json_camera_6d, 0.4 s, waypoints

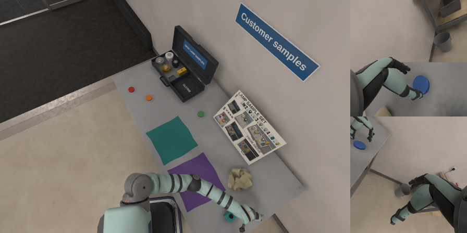R 317 800 756, 1 44 90, 100 -8 3, 81, tips 13 -11 103, 18 90 104, 3 90 106. L 442 577 992, 2 43 90, -99 -10 7, 61, tips 13 -5 105, 17 -78 107, 3 -77 105. Base. Camera 1207, -2 -44 -90
{"right": {"position": [0.317, 0.800, 0.756], "rotation": [-0.082, -0.897, 0.435, 0.997, -0.078, 0.027], "gripper": 0.081, "thumb": [0.013, -0.011, 0.103], "index": [0.018, 0.090, 0.104], "middle": [0.003, 0.090, 0.106]}, "left": {"position": [0.442, 0.577, 0.992], "rotation": [-0.123, 0.898, -0.423, -0.992, -0.104, 0.067], "gripper": 0.061, "thumb": [0.013, -0.005, 0.105], "index": [0.017, -0.078, 0.107], "middle": [0.003, -0.077, 0.105]}, "base": [0.000, 0.000, 0.000]}

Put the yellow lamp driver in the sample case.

{"right": {"position": [0.317, 0.800, 0.756], "rotation": [-0.082, -0.896, 0.436, 0.997, -0.078, 0.027], "gripper": 0.081, "thumb": [0.013, -0.012, 0.103], "index": [0.018, 0.090, 0.104], "middle": [0.003, 0.089, 0.106]}, "left": {"position": [0.442, 0.578, 0.994], "rotation": [-0.122, 0.897, -0.424, -0.992, -0.102, 0.070], "gripper": 0.054, "thumb": [0.013, -0.015, 0.105], "index": [0.017, -0.078, 0.107], "middle": [0.003, -0.074, 0.104]}, "base": [0.000, 0.000, 0.000]}
